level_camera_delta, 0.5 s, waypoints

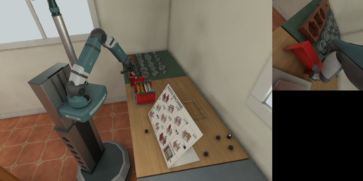R -42 767 1156, 37 92 -14, 12 11 99, 12, tips 17 27 106, 18 63 108, 6 44 73. Base. Camera 865, -5 62 78, 100 8 0

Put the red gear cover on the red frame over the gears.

R500489501500500500488t501507498i502491496m500500495 B500500500
